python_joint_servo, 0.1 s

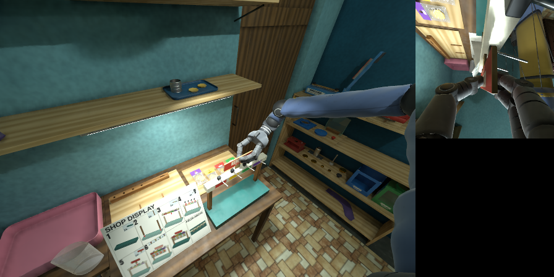R joints 104 56 -128 93 -46 65 -69, 677 -302 336, -40 77 -50, -89 -45 2, 1, tips 0 -12 176, 15 12 177, -15 11 178. Torso joints 860. Base. Head -11 37. Camera 143 -25 909, 78 -14 -61, -18 -98 0
arm.servo_j([1.816, 0.975, -2.226, 1.622, -0.811, 1.129, -1.197])
arm.gripper.move(0.001)
arm.move_thumb(0.000, -0.012, 0.176)
arm.move_index(0.015, 0.012, 0.177)
arm.move_middle(-0.015, 0.011, 0.178)
torso.move(0.860)
base.move(0.000, 0.000, 0.000)
head.move(-0.185, 0.654)

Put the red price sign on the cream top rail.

arm.servo_j([1.810, 0.973, -2.226, 1.618, -0.808, 1.128, -1.199])
arm.gripper.move(0.000)
arm.move_thumb(0.000, 0.001, 0.170)
arm.move_index(0.015, 0.002, 0.174)
arm.move_middle(-0.015, 0.001, 0.173)
